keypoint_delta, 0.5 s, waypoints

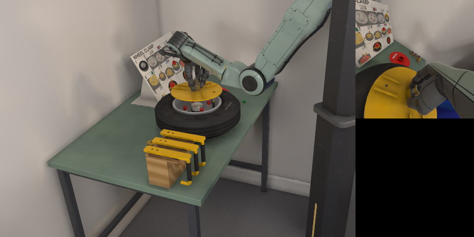R 24 702 1598, 0 100 0, 60 0 80, 24, tips 20 33 148, 32 77 150, 8 76 150, -13 52 68. Base. Camera 1647, -4 47 88, 100 8 0

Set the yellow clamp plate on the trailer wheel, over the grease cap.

R498505498508500513492500488t503539484i496482494m499481491r500500500 B500500500
